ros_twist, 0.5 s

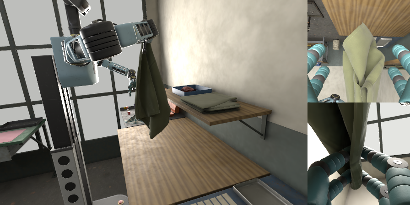R 398 -44 710, 9 100 0, -98 9 18, 0, tips 20 -8 132, 19 8 133, -19 1 130, -19 -13 131. L 383 296 342, 2 -79 -61, 100 3 -1, 90, tips 18 53 131, 19 -53 131, -19 -53 131, -19 53 131. Base. Camera 189 -990 589, 24 94 -25, 96 -27 -8

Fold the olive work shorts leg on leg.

right_twist: {linear: {x: -0.004, y: 0.000, z: 0.000}, angular: {x: 0.00, y: 0.00, z: 0.00}}
right_gripper: {position: 0.000}
right_thumb: {thumb_x: 0.000, thumb_y: 0.000, thumb_z: 0.000}
right_index: {index_x: 0.000, index_y: 0.000, index_z: 0.000}
right_middle: {middle_x: 0.000, middle_y: 0.000, middle_z: 0.000}
right_ring: {ring_x: 0.000, ring_y: 0.000, ring_z: 0.000}
left_twist: {linear: {x: -0.004, y: 0.000, z: 0.001}, angular: {x: 0.00, y: 0.00, z: 0.00}}
left_gripper: {position: 0.090}
left_thumb: {thumb_x: 0.000, thumb_y: 0.000, thumb_z: 0.000}
left_index: {index_x: 0.000, index_y: 0.000, index_z: 0.000}
left_middle: {middle_x: 0.000, middle_y: 0.000, middle_z: 0.000}
left_ring: {ring_x: 0.000, ring_y: 0.000, ring_z: 0.000}
cmd_vel: {linear: {x: -0.143, y: 0.000}, angular: {z: 0.004}}
